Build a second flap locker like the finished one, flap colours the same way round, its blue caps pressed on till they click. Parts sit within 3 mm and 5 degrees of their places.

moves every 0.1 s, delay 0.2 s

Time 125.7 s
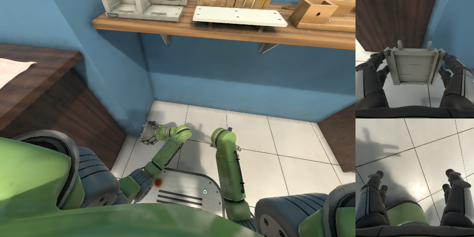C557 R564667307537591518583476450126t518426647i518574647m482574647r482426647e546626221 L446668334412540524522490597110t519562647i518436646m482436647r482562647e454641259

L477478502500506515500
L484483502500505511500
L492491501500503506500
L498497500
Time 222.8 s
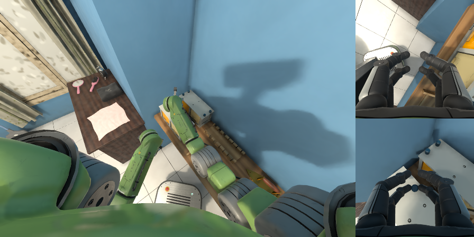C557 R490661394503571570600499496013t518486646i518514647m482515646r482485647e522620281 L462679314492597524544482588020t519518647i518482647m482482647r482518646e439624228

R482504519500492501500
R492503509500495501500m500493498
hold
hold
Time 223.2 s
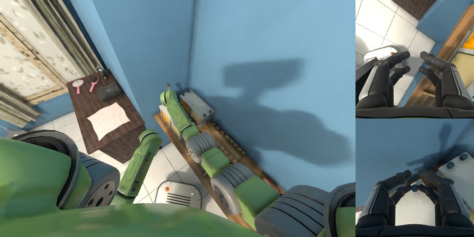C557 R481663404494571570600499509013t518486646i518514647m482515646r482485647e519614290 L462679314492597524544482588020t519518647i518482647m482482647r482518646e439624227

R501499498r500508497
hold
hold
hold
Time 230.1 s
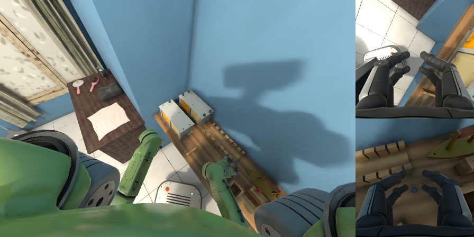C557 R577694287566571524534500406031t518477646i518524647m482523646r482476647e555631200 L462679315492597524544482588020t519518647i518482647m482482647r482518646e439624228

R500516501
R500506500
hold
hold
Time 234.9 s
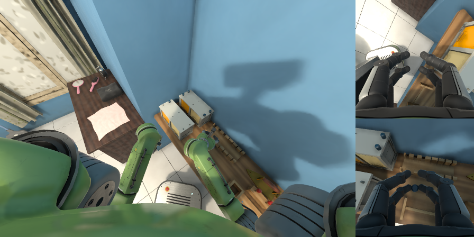C557 R544661320548571552573500432012t518486647i518514647m482515647r482485647e552632223 L462666315492597524544482588020t519518647i518482647m482482647r482518646e440627231

R500504500m500493498e501503499 L500504500e500504500
R500511500e501510499 L500511500e500511500
R500519499r500507498e501516499 L500518500e500516499
R500523499e501519499 L500522500e500519499
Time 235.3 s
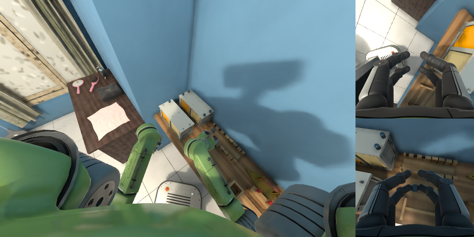C557 R544661320548571552573500432012t518486647i518514647m482515647r482485647e552631223 L462667315492597524544482588020t519518647i518482647m482482647r482518646e440627231

R500521500r500507497e501520499 L500521499e500520499
R500520500e500520499 L500521499e500520499
R500519500m500493497e500519499 L500520499e500519500
R500519499r500507497e500519499 L500519500e500519500
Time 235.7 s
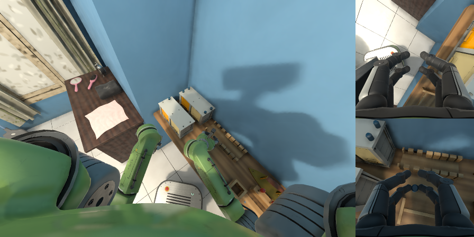C557 R544663320548571552573500432012t518486647i518514647m482515647r482485647e552632223 L462668315492597524544482588020t519518647i518482647m482482647r482518646e439627230

R500517499e500519499 L500517500e500519500
R500517500e500519500 L500517500e500519500
R500518500r500508498e500519500 L500518499e500519500
R500518500m500492498e500519500 L500518499e500518500
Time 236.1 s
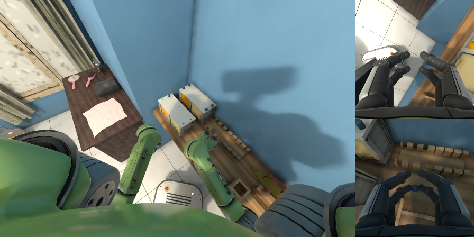C557 R544662320548571552573500432012t518486647i518514647m482515646r482485646e552631223 L462668315492597524544482588020t519518647i518482647m482482647r482518646e440626230

R500514499e500518500 L500514500e500517501
Re500511500 L500506500e501511501
Rm500492497
R500500500
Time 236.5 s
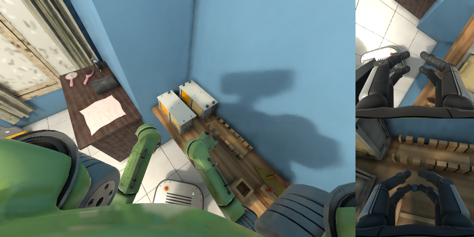C557 R544661320548571552573500432012t518486647i518514647m482515647r482485647e552632223 L462666315492597524544482588020t519518647i518482647m482482647r482518646e440627231

hold
hold
R499490500m500492497
R496480503500499500500r500509497
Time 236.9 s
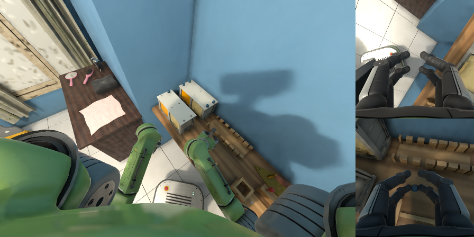C557 R544661320548571552573500432012t518486647i518514647m482515647r482485647e552632223 L462666315492597524544482588020t519518647i518482647m482482647r482518646e440627231

R486474514500495500500
R474472526500491500500
R468471532500490500500
R467472533500490500500
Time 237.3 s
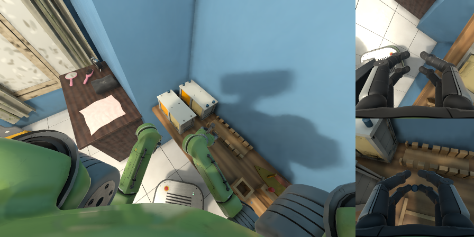C557 R538651327545571555578500437012t518486647i518514647m482515647r482485647e548630230 L461666315492597524544482588020t519518647i518482647m482482647r482518646e439627231

R468472532501489501500
R468472532501488501500
R467473533500488500500
R466476533500488500500r500510496
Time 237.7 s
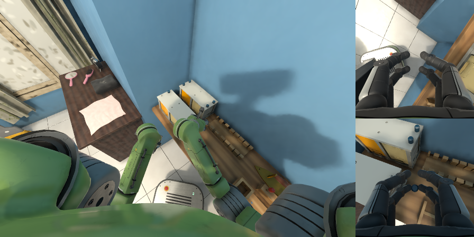C557 R525640339537571560586500448012t518486647i518514647m482515647r482485647e542628240 L462666314492597524544482588020t519518647i518482647m482482647r482518646e440627230

R465480535501488501500
R464485536501488501500
R463490537501487501500m500491497
R463495537501487501500
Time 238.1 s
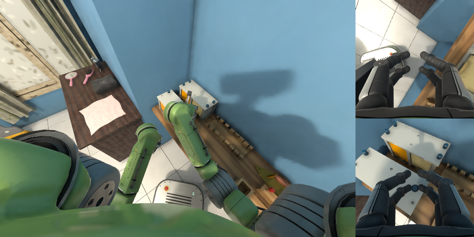C557 R510631355526571566593500464012t518486647i518514647m482515647r482486647e532623255 L462666315492597524544482588020t519518647i518482647m482482647r482518646e440627231

R463500537500487501500
R463504537500487501500
R464509536501487501500
R464512536501487501500
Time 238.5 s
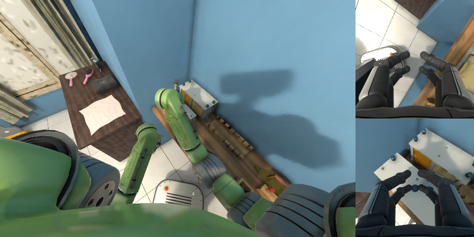C557 R494629372513571569598499481012t518486647i518514647m482515647r482486646e524618268 L462666314492597524544482588020t519518647i518482647m482482647r482518646e440627230

R464513536501487501500
R465513535501487501500
R472511528501489501500
R481508520501492501500
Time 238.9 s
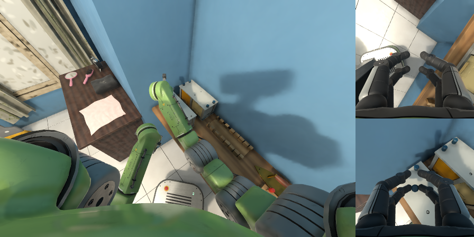C557 R476635390499571570600499502012t518486647i518514647m482515647r482486646e515611283 L462666314492597524544482588020t519518647i518482647m482482647r482518646e440627230

R491504509
Rm500490497
R501501498m500490496
hold
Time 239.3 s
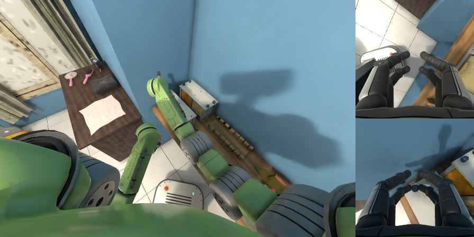C557 R470637396494571570600500509012t518486647i518514647m482515647r482486646e513608287 L462667314492597524544482588020t519518647i518482647m482482647r482518646e440627230

hold
Rr500510497
hold
hold
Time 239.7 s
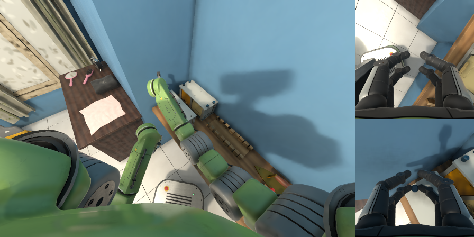C557 R470637396494571571600500509012t518486647i518514647m482515647r482485647e513608287 L462666314492597524544482588020t519518647i518482647m482482647r482518646e440627230

R502499498
hold
hold
hold
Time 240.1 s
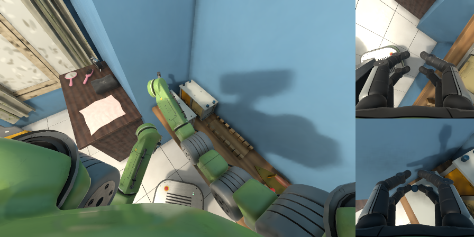C557 R470637396494571571600500509012t518486647i518514647m482514646r482485647e514608287 L462666314492597524544482588020t519518647i518482647m482482647r482518646e440627230

R499503501497500499500
R499507502494500498500
R500508501495500499500m500490497r500511496
R500508500
R501505499
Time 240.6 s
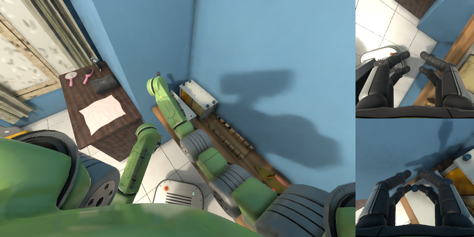C557 R470639396495574567600499509012t518486647i518514647m482514646r482485647e512606289 L462666314492597524544482588020t519518647i518482647m482482647r482518646e440627230

R501501498
hold
hold
hold
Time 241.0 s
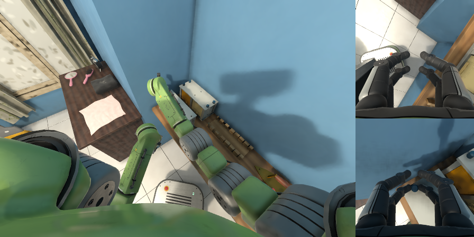C557 R470641397495575566600499509012t518486647i518514647m482515647r482485647e512606289 L462666314492597524544482588020t519518647i518482647m482482647r482518646e440627230

Rm500489496
R501499498
hold
Rr500511495
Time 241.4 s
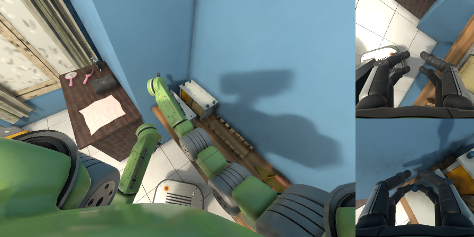C557 R470641396495575566600499509012t518486647i518514647m482515647r482485647e512606289 L462667314492597524544482588020t519518647i518482647m482482647r482518646e440627230

hold
hold
hold
hold
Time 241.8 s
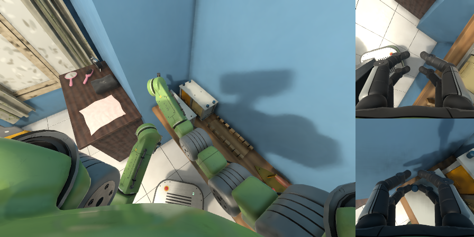C557 R470641396495575566600499509012t518486647i518514647m482515647r482486646e512606289 L462666314492597524544482588020t519518647i518482647m482482647r482518646e440627230

Rt500495500i500505500m500495496r500505497
Rt500492500i500508500m500498496r500501497
Rm500500497r500500497
Rm500501498r500499498
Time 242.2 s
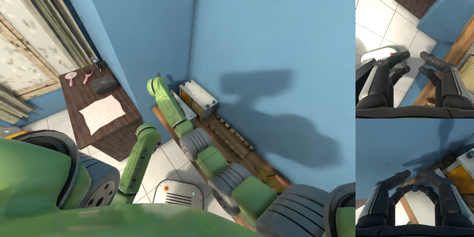C557 R470641396495575566600499509020t518481647i518518647m482515645r482485645e512606289 L462667314492597524544482588020t519518647i518482647m482482647r482518646e440627230

Rm500502499r500499499
Rm500503500r500498500
Rm500504502r500496502
Rm500504503r500495503
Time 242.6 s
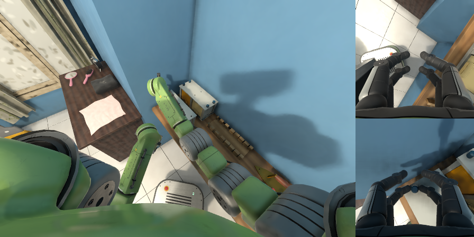C557 R470641396495575566600499509028t518478647i518522647m482517644r482483644e512606289 L462666314492597524544482588020t519518647i518482647m482482647r482518646e440627230

R501494499
R501487498m500502501
R509482492
R522483482
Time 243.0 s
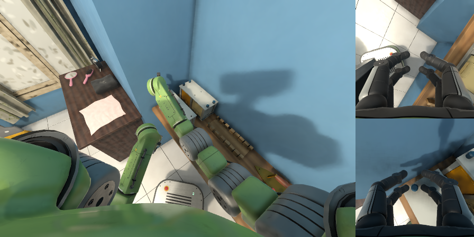C557 R470639396495575566600499509028t518478647i518522647m482521646r482479647e512605289 L462667314492597524544482588020t519518647i518482647m482482647r482518646e440627230

R532486475
R535488472
R536489471
R536490472
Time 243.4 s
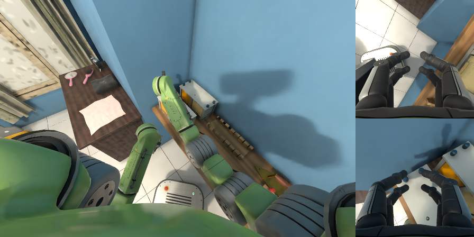C557 R481633387494575566600499509028t518478647i518522647m482522646r482478647e520612281 L462666314492597524544482588020t519518647i518482647m482482647r482518646e440627230

R532491475
R524493480
R515495488
R507497495
